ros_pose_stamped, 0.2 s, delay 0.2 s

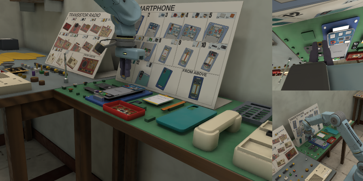R 645 -27 58, 0 0 -100, 0 -100 0, 12. Camera 104 -597 222, 70 66 -28, 69 -72 4
pose: {position: {x: 0.6446, y: -0.0267, z: 0.0580}, orientation: {x: -1.000, y: 0.000, z: 0.001, w: 0.000}}
gripper: {position: 0.0120}

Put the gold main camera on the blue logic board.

pose: {position: {x: 0.6416, y: -0.0636, z: 0.0447}, orientation: {x: -1.000, y: 0.000, z: 0.001, w: -0.001}}
gripper: {position: 0.0088}
